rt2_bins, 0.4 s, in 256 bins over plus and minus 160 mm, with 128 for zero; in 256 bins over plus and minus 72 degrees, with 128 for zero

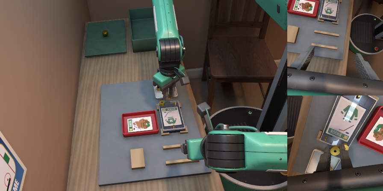R 518 124 880, 0 -1 -100, 86 52 0, 20. L 494 425 976, -3 -61 -79, -100 6 -1, 90. Camera 680 830 1603, -7 -71 -70, -99 15 -6

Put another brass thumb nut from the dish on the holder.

0 130 164 129 128 128 208 254 128 128 128 128 128 128 47
